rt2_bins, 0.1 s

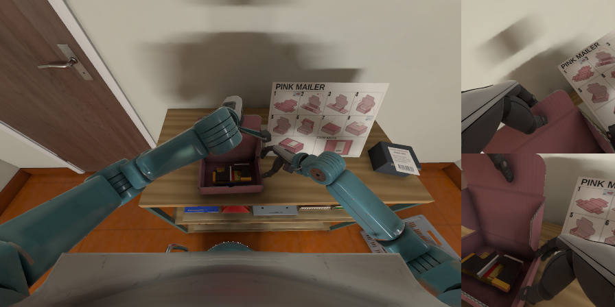R 431 -121 842, -4 55 -83, 100 4 -2, 70, tips 15 4 124, 21 89 125, 4 89 125. L 493 -25 1003, 35 -19 -92, -94 -4 -35, 0, tips 16 -39 123, 21 -51 125, 3 -50 125. Base. Head 0 56. Camera 135 0 1357, 56 0 -83, 0 -100 0

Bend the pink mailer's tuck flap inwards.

0 128 128 128 128 128 128 63 128 128 128 128 128 128 128 128 128 127 128 128 129 114 128 255 128 128 128 128 128 128 128 128 128 128 128 128 128 128
